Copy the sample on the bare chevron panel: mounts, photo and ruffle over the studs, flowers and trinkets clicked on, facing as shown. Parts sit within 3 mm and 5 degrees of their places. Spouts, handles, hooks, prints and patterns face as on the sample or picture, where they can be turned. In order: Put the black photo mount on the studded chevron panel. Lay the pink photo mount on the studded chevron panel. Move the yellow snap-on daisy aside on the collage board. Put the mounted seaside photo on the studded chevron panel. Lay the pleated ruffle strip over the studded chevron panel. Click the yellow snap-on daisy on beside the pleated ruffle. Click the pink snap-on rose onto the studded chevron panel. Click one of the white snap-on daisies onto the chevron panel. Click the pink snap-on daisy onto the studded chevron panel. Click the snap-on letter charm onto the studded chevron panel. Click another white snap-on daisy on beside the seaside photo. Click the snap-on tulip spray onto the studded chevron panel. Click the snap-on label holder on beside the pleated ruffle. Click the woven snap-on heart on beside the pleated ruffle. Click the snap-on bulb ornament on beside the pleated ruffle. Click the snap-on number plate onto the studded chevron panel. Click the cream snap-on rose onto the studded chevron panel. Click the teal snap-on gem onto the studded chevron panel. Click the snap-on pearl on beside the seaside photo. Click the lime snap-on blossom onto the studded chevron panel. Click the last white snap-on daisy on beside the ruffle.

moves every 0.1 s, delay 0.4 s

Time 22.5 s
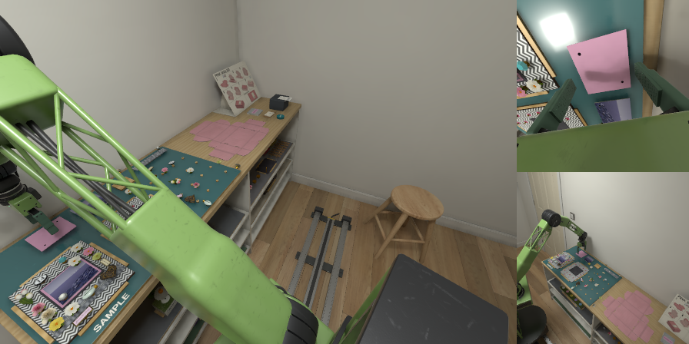C539 R322655364505600498409506542104e399517331

R499513500500501500500
R499516500
R500513500
R501510500
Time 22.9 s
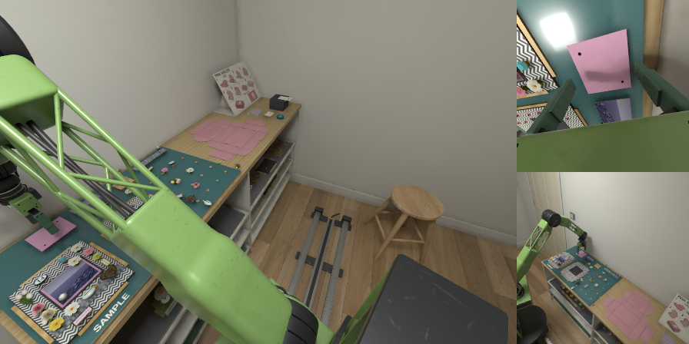C539 R322655365506600498409506542104e399517331

R501508500
R501504499
R502501499
R502500499500500502500
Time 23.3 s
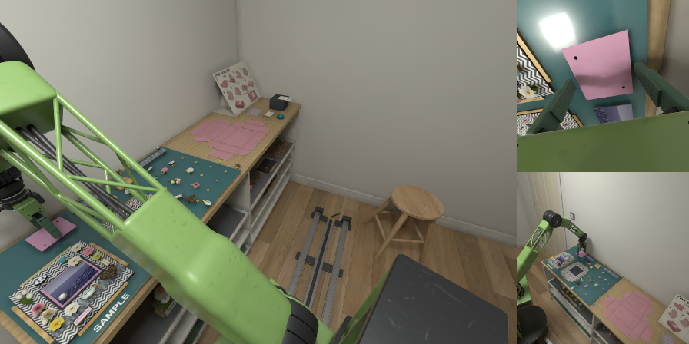C539 R321660365506600498410506543104e397520332

R501501500501500504500
R500502500502500504500
R500502500502500503500
hold
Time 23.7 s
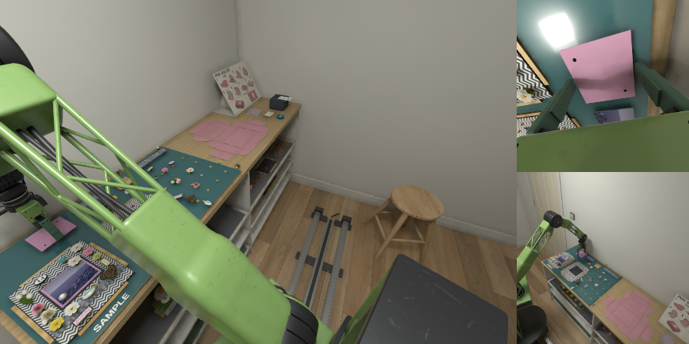C539 R322662364506600498410506543104e396520333

hold
hold
R500500500500500500492
hold
